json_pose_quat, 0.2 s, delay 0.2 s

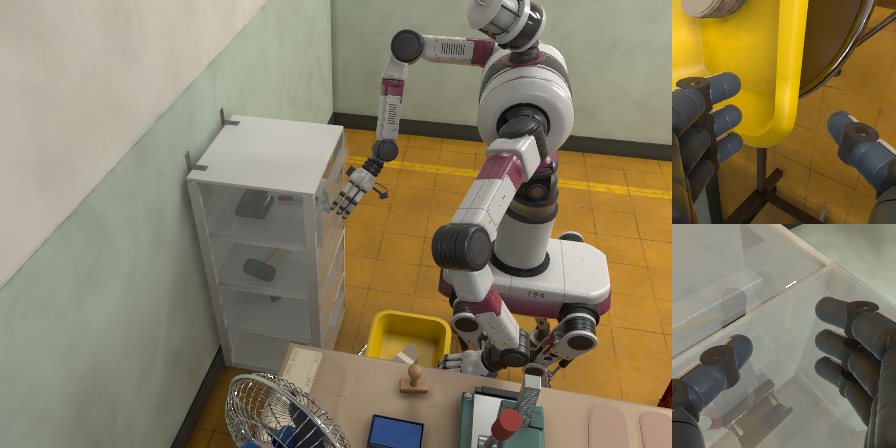R 600 78 719, 48 61 -63, -14 77 63, 42, tips 0 -30 145, 23 29 147, 0 29 147, -23 29 146. L 198 544 564, 54 -8 -84, -84 1 -54, 57, tips 0 38 145, 23 -36 147, 0 -36 147, -23 -36 146. Camera 256 1546 1882, 19 -75 -63, -97 -23 -2
{"right": {"position": [0.600, 0.078, 0.719], "rotation": [0.258, 0.019, 0.903, 0.342], "gripper": 0.042, "thumb": [0.000, -0.030, 0.145], "index": [0.023, 0.029, 0.147], "middle": [0.000, 0.029, 0.147], "ring": [-0.023, 0.029, 0.146]}, "left": {"position": [0.198, 0.544, 0.564], "rotation": [0.174, -0.666, 0.691, -0.222], "gripper": 0.057, "thumb": [0.000, 0.038, 0.145], "index": [0.023, -0.036, 0.147], "middle": [0.000, -0.036, 0.147], "ring": [-0.023, -0.036, 0.146]}}

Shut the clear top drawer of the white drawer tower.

{"right": {"position": [0.601, 0.078, 0.718], "rotation": [0.258, 0.021, 0.903, 0.342], "thumb": [0.000, -0.031, 0.144], "ring": [-0.023, 0.026, 0.146]}, "left": {"position": [0.198, 0.545, 0.563], "rotation": [0.176, -0.665, 0.689, -0.228], "thumb": [0.000, 0.039, 0.145], "middle": [0.000, -0.037, 0.147], "ring": [-0.023, -0.037, 0.146]}}
